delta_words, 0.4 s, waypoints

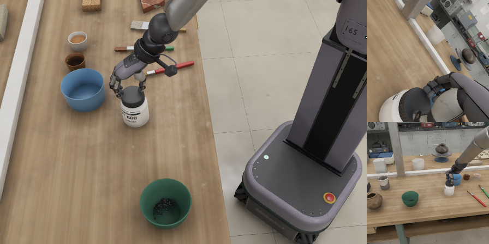R -139 752 663, 0 100 0, -97 0 -23, 37, tips 10 16 104, 18 67 106, 4 64 105, -10 64 103. Camera 865, 0 80 60, 100 1 0

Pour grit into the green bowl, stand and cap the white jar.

R right 1 down 23 cw 3 close 37t505532489i499486498m500489497r500497499
